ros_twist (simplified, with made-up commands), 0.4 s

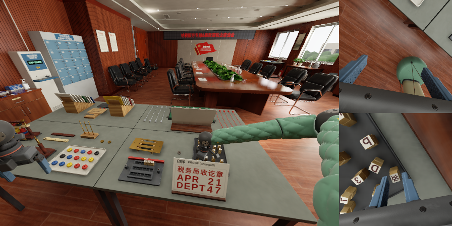R 605 -388 58, 0 0 -100, -64 77 1, 27. L 594 431 293, 0 0 -100, 0 -100 0, 110. Camera 148 -25 740, 84 -25 -48, -28 -96 0

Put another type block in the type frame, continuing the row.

right_twist: {linear: {x: 0.001, y: 0.001, z: -0.029}, angular: {x: -0.01, y: -0.01, z: 0.00}}
right_gripper: {position: 0.000}
left_twist: {linear: {x: 0.000, y: 0.000, z: 0.000}, angular: {x: 0.00, y: 0.00, z: 0.00}}
left_gripper: {position: 0.110}
